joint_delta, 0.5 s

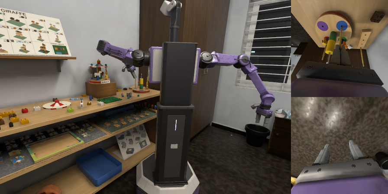R joints 147 84 -77 66 49 -41 -25, -15 -729 652, 0 0 -100, 100 7 0, 60. L joints 138 68 34 110 -46 -57 -19, 514 270 936, 26 -43 -87, 86 52 0, 6. Torso joints 707. Base. Camera -1057 263 1120, 97 -7 -24, -6 -100 3

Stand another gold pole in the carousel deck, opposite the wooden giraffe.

L483497495500487524488494 B500500500
